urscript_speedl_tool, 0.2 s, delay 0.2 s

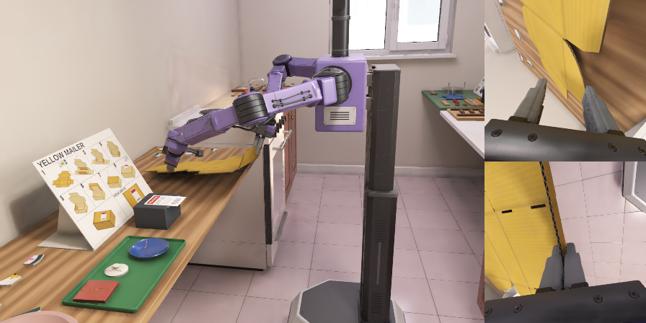R 32 503 1747, -37 93 -9, 90 33 -27, 7. L -290 490 1597, -24 60 76, -32 69 -65, 53. Base. Camera 1439, -1 30 95, 100 5 0

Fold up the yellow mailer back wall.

speedl(in_tool([0.000, 0.000, 0.000, 0.00, 0.00, 0.00]), a=5) # right
rq_move(254) # right
speedl(in_tool([-0.008, 0.017, 0.124, 0.01, -0.13, -0.14]), a=5) # left
rq_move(111) # left
set_base([0.000, 0.000, 0.00])
